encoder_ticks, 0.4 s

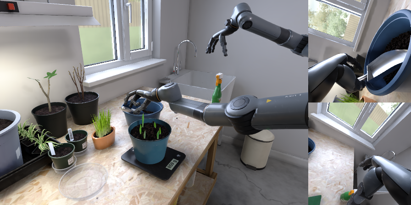R joints 55 81 -31 111 65 -92 62, 600 -354 363, 0 0 -100, 91 -42 0, 96, tips 17 -13 122, 29 106 123, 6 107 125, -18 107 121. L joints 64 6 -53 30 -16 -41 51, 847 77 123, 49 44 -75, -87 29 -39, 10, tips 16 -30 123, 26 -77 125, 6 -35 76, -16 -81 121. Torso joints 704. Camera 304 718 516, 51 -77 -40, -83 -55 0
2671,2971,1694,3308,2783,997,2754,96,17,-13,122,29,106,123,6,107,125,-18,107,121,2778,2121,1446,2387,1871,1580,2629,10,16,-30,123,26,-77,125,6,-35,76,-16,-81,121,704

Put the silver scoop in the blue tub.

2670,2972,1695,3310,2783,997,2755,96,17,-13,122,29,106,124,6,107,125,-18,107,121,2759,2148,1475,2492,1885,1515,2575,10,17,-30,123,26,-77,124,6,-35,77,-15,-80,121,704
